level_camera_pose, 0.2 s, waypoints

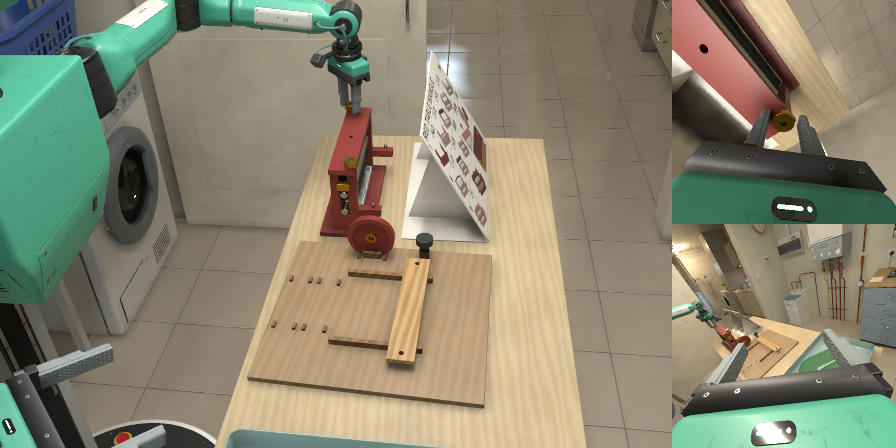R -244 538 460, 78 16 60, 59 11 -80, 110. L -18 789 1538, 0 100 0, -54 0 84, 40. Base. Camera 984, -4 60 80, 100 7 0
R439635365578516560559511420110 L495697635500600500446500584040 B500500500

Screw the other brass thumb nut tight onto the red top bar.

L495697634500600500413500549040
